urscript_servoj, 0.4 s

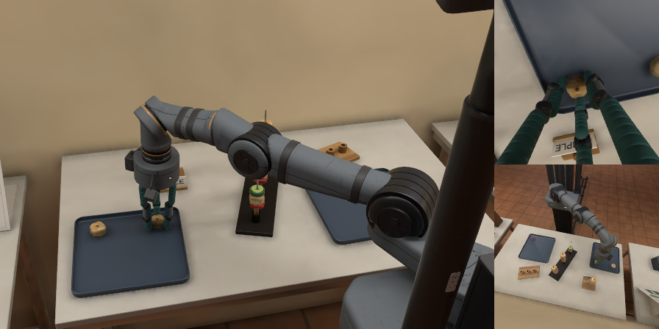R joints -25 -23 80 18 -28 92 -7, 574 469 23, 6 5 -100, -47 88 1, 35. Torso joints 775. Base. Camera -481 524 939, 79 -20 -58, -23 -97 2
servoj([-0.4292, -0.4073, 1.3978, 0.3225, -0.4919, 1.6011, -0.1229])
rq_move(186)
set_torso([0.775])
set_base([0.000, 0.000, 0.0000])

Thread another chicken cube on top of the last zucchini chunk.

servoj([-0.3095, -0.5434, 1.2478, 0.4069, -0.5304, 1.6857, -0.1171])
rq_move(197)
